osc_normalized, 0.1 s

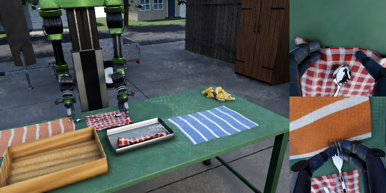R 451 -224 28, -1 0 -100, -98 20 1, 5, tips 0 -11 143, 12 13 145, -12 9 145. L 517 112 17, -1 0 -100, 100 7 -1, 66, tips 0 42 146, 12 -41 147, -12 -41 146. Base. Camera 1791 -231 673, -86 33 -39, 38 92 -5

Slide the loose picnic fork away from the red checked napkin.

[-0.002, -0.005, 0.001, 0.000, 0.000, 0.000, 1.00, 0.000, 0.008, 0.000, 0.000, -0.010, -0.001, 0.000, -0.007, 0.001, 0.000, 0.000, 0.000, 0.000, 0.000, 0.000, -0.07, 0.000, 0.000, 0.000, 0.000, 0.000, 0.000, 0.000, 0.000, 0.000, 0.000, 0.000, 0.000]
